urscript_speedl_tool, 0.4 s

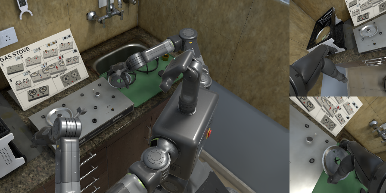R -75 1094 1148, -2 100 2, -73 -3 69, 96, tips 16 -21 118, 22 112 121, 4 114 121, -12 110 120, -28 105 102. L -280 928 606, 0 100 0, 89 0 -45, 96, tips 15 12 123, 21 -106 124, 4 -106 125, -13 -107 122, -28 -104 102. Base. Camera 2039, 4 72 69, 100 -6 0

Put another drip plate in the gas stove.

speedl(in_tool([0.120, 0.029, -0.018, 0.00, -0.02, 0.71]), a=5) # right
rq_move(0) # right
set_thumb([0.000, 0.000, 0.000]) # right
set_index([0.000, 0.000, 0.000]) # right
set_middle([0.000, 0.000, 0.000]) # right
set_ring([0.000, 0.000, 0.000]) # right
set_little([0.000, 0.000, 0.000]) # right
speedl(in_tool([-0.001, -0.001, 0.001, 0.00, 0.00, 0.00]), a=5) # left
rq_move(0) # left
set_thumb([0.000, 0.000, 0.000]) # left
set_index([0.000, 0.000, 0.000]) # left
set_middle([0.000, 0.000, 0.000]) # left
set_ring([0.000, 0.000, 0.000]) # left
set_little([0.000, 0.000, 0.000]) # left
set_base([0.000, 0.000, 0.000])
